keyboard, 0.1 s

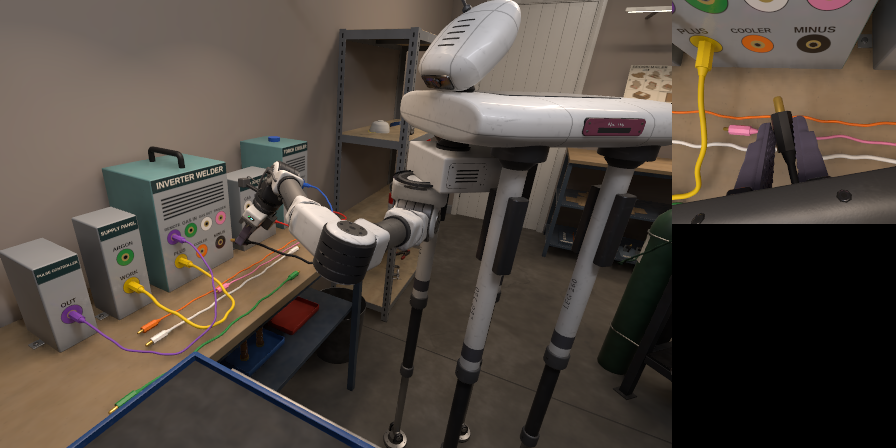R -241 432 896, -53 83 14, 25 0 97, 18. Base. Camera 558, 1 39 92, 100 -3 0

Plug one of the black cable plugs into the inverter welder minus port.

> a12 f11 w13 e4 x18
